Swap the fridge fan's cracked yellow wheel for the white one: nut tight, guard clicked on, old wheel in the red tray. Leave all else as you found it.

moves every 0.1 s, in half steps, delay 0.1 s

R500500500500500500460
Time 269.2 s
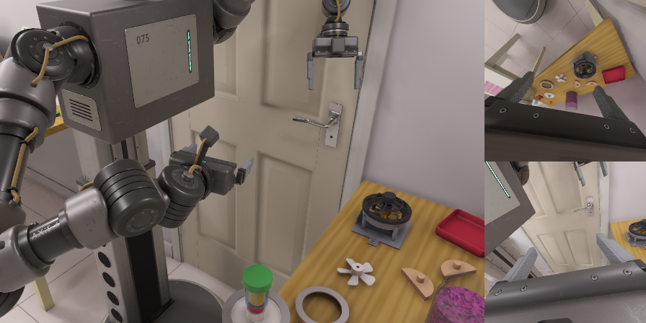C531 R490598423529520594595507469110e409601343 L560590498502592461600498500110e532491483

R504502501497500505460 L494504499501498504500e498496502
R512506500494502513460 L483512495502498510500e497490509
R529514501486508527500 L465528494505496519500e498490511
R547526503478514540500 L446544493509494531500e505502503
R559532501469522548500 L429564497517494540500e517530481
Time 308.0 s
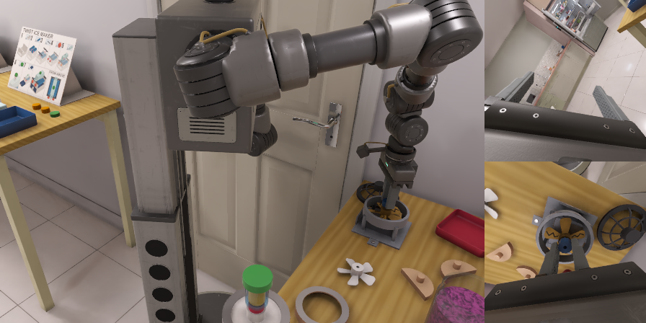C531 R593650453500600500500500600024e579533414 L407616536410502457487594532110e513647540

R498480499500508500500
R487470497500530500500
R470468493500554500500
R448468488500580502500
R432472481500596502500e501500451
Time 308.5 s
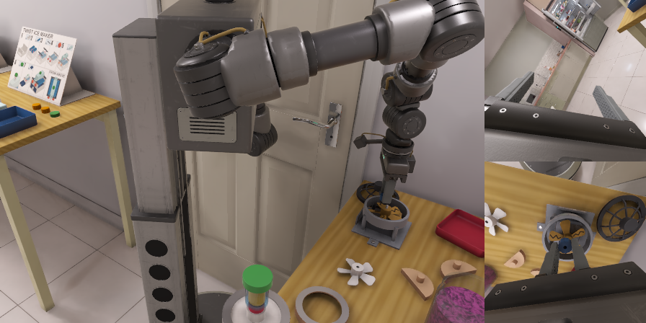C531 R588643452500600500533500594024e578529410 L407616536410502457487594532110e513647540

R425484479500604500500e503512452
R425498477498608500500e505520462
R431514477500608502500e505524478
R439526477500608502500e507534484
R445546478500608500500
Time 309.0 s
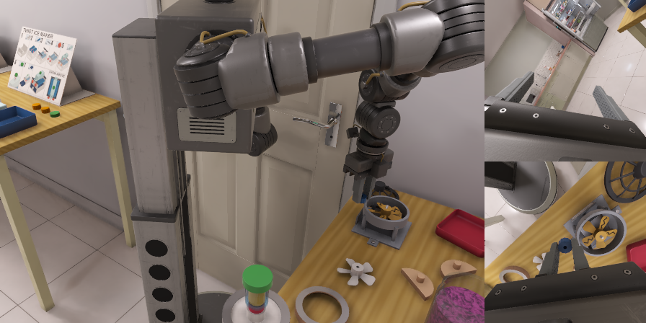C531 R570644447500600500595500533024e579534401 L407616536410502457487594532110e513647540

R456560480500606500500
R467574483500602500500
R481578488500590500500
R490576492500560500500
R495566497500530500500e499580486
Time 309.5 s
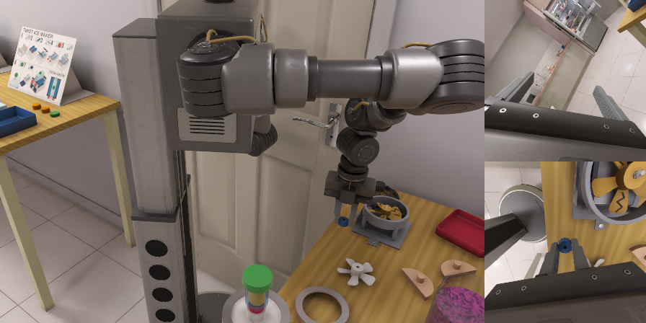C531 R563661443500600500591500458024e581553399 L407616536410502457487594532110e513647540

R498548500e497562488
R500532500
R502514500
hold
hold
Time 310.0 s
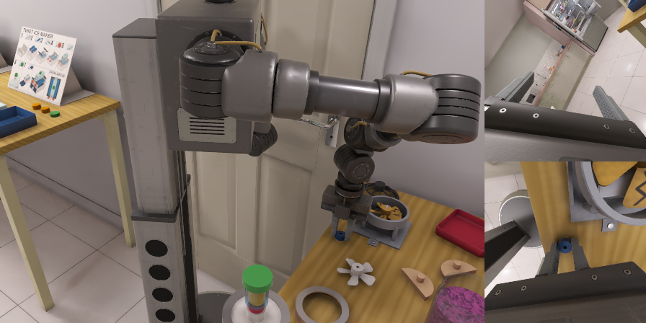C531 R563668443500600500589500454024e581562397 L407616536410502457487594532110e513647540

hold
R500502500500500500524
hold
hold
hold
hold
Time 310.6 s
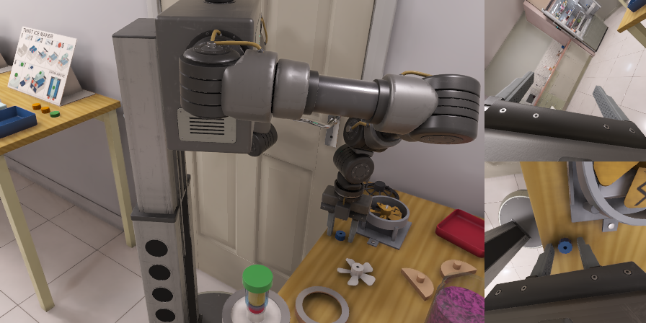C531 R563669443500600500589500454048e581562398 L407616536410502457487594532110e513647540

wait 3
R500486500
R500470500500502500500
R502446500503512493500
R508428500507524486500
R530408507513540478500
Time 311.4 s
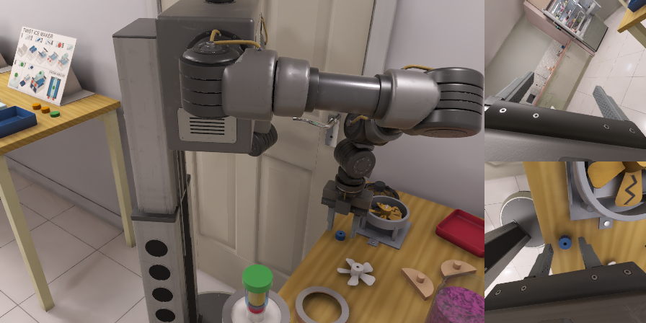C531 R563661443503600501586498450048e581554396 L407616536410502457487594532110e513647540

R557402513519552475500
R588424526524558472500e493442481
R610456538527558473500e496470491
R613496543526550478500e501514496
R597522539523540482500
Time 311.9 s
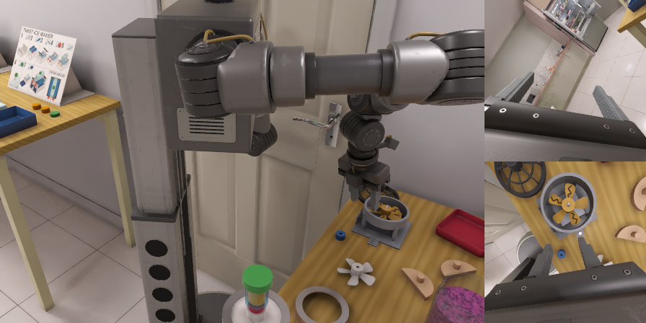C531 R582644449527596512555495417048e580544392 L407616536410502457487594532110e513647540

R563540524515526486500
R531548511510514491500
R507542504
R500532500501502498473
R500516500
